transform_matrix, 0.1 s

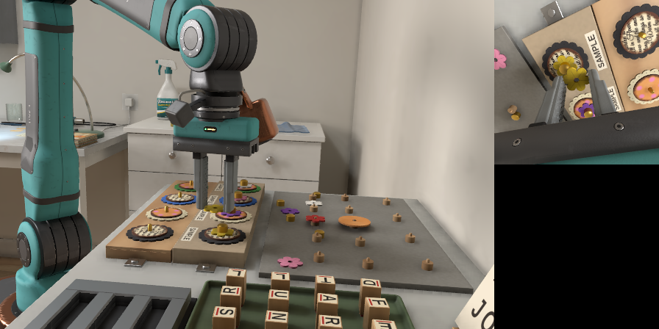R 576 -235 70, 1 0 -100, -100 -8 -1, 29. Camera 847 -838 264, -34 92 -21, 93 36 3
matrix: 0.079 -0.997 0.006 0.576 -0.997 -0.079 0.002 -0.235 -0.001 -0.007 -1.000 0.070; gripper: 0.029

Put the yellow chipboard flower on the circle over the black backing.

matrix: 0.026 -1.000 -0.003 0.520 -1.000 -0.026 0.003 -0.256 -0.003 0.003 -1.000 0.067; gripper: 0.025
